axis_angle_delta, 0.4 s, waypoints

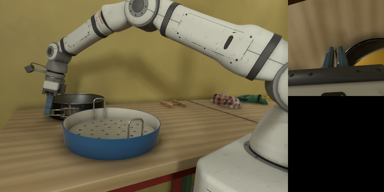R 725 345 49, 7 19 -98, 94 -35 0, 10. Camera -12 479 249, 76 -63 -18, -63 -77 6

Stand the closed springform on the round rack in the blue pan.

position: 1.8 0.6 0.3; rotation: 0.28 0.80 0.53 0.4
